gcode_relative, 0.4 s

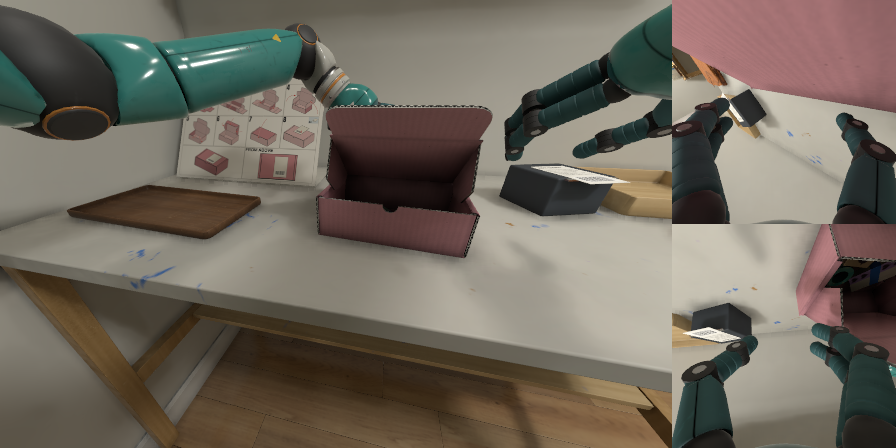R 505 -168 949, 75 12 -66, -10 99 7, 59, tips 0 -38 146, 12 38 147, -12 38 147. L 634 0 901, 7 -72 -69, 38 66 -65, 119, tips 0 69 145, 12 -67 147, -12 -67 147. Base. Head 12 28. Camera 191 19 988, 86 18 -47, 21 -98 0

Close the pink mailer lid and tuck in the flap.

T1 G91 G1 X14.5 Y3.3 Z44.8 A-6.0 B15.4 C0.6 S59.3
T2 G91 G1 X0.0 Y0.0 Z0.0 A0.0 B0.0 C0.0 S118.8
